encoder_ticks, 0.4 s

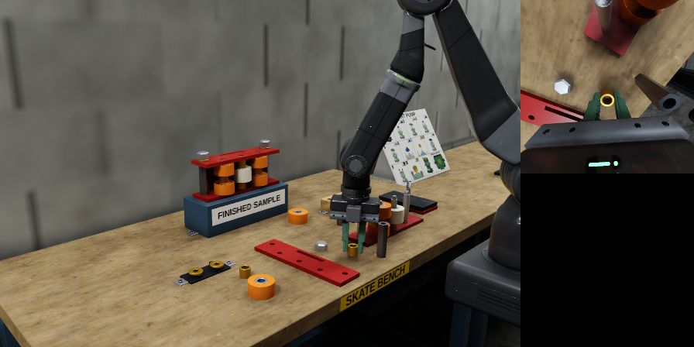R joints -35 41 113 0 26 92, 388 154 28, 0 0 -100, -84 -54 0, 24. Torso joints 510. Base. Camera -263 1031 504, 72 -64 -26, -67 -74 -1
1645,2514,3338,2049,2339,3099,24,510,0,0,2048

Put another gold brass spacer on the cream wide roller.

1688,2389,3334,2049,2469,3057,0,510,0,0,2048
